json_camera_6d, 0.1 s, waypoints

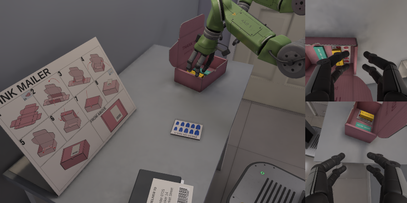R 372 -306 1257, -40 91 11, -89 -41 19, 53, tips 19 -35 147, 18 35 147, -18 35 147, -18 -34 147. L 180 -130 1026, -21 72 66, -64 40 -65, 34, tips 19 25 147, 18 -24 147, -18 -25 147, -18 25 146. Base. Camera 612, 0 -80 -60
{"right": {"position": [0.372, -0.306, 1.257], "rotation": [-0.218, 0.022, -0.976, -0.890, -0.414, 0.189], "gripper": 0.053, "thumb": [0.019, -0.035, 0.147], "index": [0.018, 0.035, 0.147], "middle": [-0.018, 0.035, 0.147], "ring": [-0.018, -0.034, 0.147]}, "left": {"position": [0.180, -0.130, 1.026], "rotation": [0.736, 0.560, -0.379, -0.642, 0.402, -0.653], "gripper": 0.034, "thumb": [0.019, 0.025, 0.147], "index": [0.018, -0.024, 0.147], "middle": [-0.018, -0.025, 0.147], "ring": [-0.018, 0.025, 0.146]}, "base": [0.000, 0.000, 0.000]}

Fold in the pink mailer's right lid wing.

{"right": {"position": [0.353, -0.313, 1.255], "rotation": [-0.358, -0.125, -0.925, -0.789, -0.489, 0.372], "gripper": 0.054, "thumb": [0.019, -0.035, 0.147], "index": [0.018, 0.035, 0.147], "middle": [-0.018, 0.035, 0.147], "ring": [-0.018, -0.035, 0.147]}, "left": {"position": [0.180, -0.130, 1.026], "rotation": [0.734, 0.556, -0.391, -0.650, 0.404, -0.644], "gripper": 0.033, "thumb": [0.019, 0.025, 0.147], "index": [0.018, -0.025, 0.147], "middle": [-0.018, -0.025, 0.147], "ring": [-0.018, 0.025, 0.147]}, "base": [0.000, 0.000, 0.000]}
